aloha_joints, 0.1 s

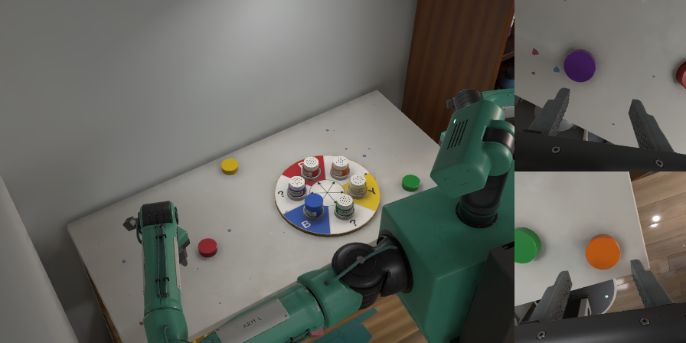R joints 95 64 -101 130 -92 83 -113, 433 -268 78, 0 1 -100, -1 -100 -1, 69. L joints 98 100 -96 115 90 -92 45, 384 574 105, 0 -1 -100, 51 -86 1, 70. Torso joints 573. Base. Camera -598 686 1465, 65 -23 -73, -38 -92 -4
[1.710, 1.753, -1.683, 2.002, 1.565, -1.599, 0.781, 0.64, 1.664, 1.110, -1.759, 2.274, -1.610, 1.456, -1.973, 0.63, 0.573, 0.000, 0.000, 0.000]

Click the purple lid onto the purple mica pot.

[1.683, 1.787, -1.713, 1.943, 1.536, -1.544, 0.689, 0.64, 1.663, 1.110, -1.760, 2.274, -1.611, 1.455, -1.973, 0.63, 0.573, 0.000, 0.000, 0.000]
